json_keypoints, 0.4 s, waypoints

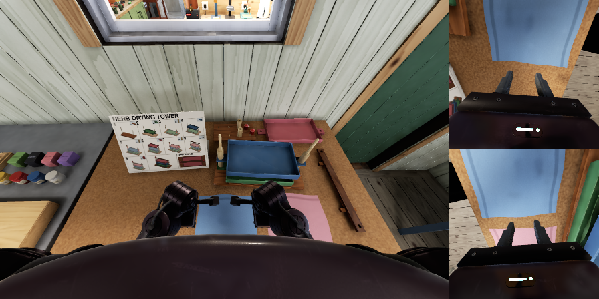R 249 -119 118, 1 0 -100, 100 0 1, 41. L 249 116 118, 1 0 -100, -100 0 -1, 48. Base. Head 0 54. Camera 120 -1 717, 58 0 -81, 0 -100 0
{"right": {"points": [248.1, -118.3, 238.4, 218.0, -118.5, 118.3, 279.5, -118.5, 118.6]}, "left": {"points": [248.6, 116.3, 238.5, 215.1, 116.2, 118.3, 283.4, 116.3, 118.6]}, "base": [0.0, 0.0, 0.000], "head": [-0.001, 0.951]}

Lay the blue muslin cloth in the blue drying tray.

{"right": {"points": [253.6, -118.7, 237.1, 223.0, -118.8, 117.1, 284.5, -118.9, 117.2]}, "left": {"points": [254.3, 116.0, 237.2, 220.4, 116.0, 117.2, 288.7, 116.1, 117.3]}, "base": [-29.6, -5.1, -0.001]}
